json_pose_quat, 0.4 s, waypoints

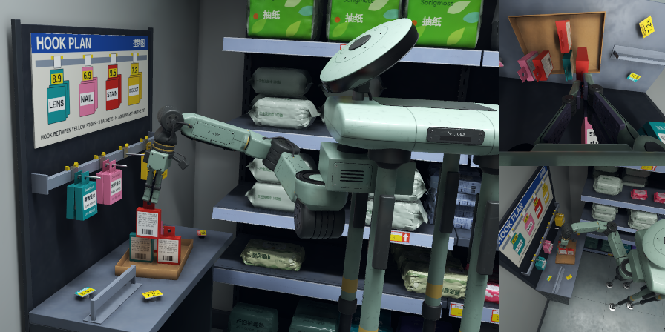R 700 -252 235, 22 -2 -98, 10 100 0, 2. Base. Camera 394 1345 720, 1 -97 -23, -100 -2 5
{"arm": {"position": [0.700, -0.252, 0.235], "rotation": [0.109, 0.048, 0.993, -0.005], "gripper": 0.002}, "base": [0.000, 0.000, 0.000]}

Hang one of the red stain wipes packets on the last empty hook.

{"arm": {"position": [0.652, -0.285, 0.314], "rotation": [0.102, 0.312, 0.944, -0.033], "gripper": 0.000}}
